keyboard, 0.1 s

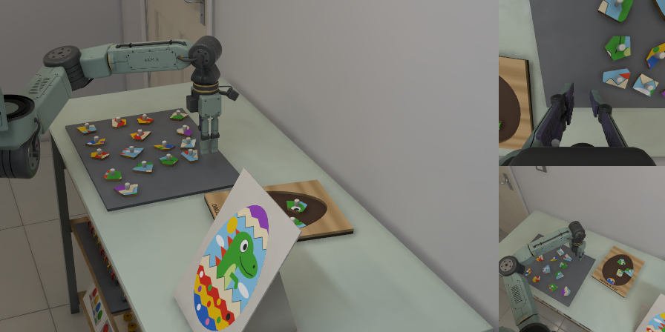R -93 861 1728, 0 100 0, -40 0 92, 28. Base. Camera 1766, 1 47 88, 100 -2 0

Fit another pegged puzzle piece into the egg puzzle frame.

> a10 f1 w16 q2
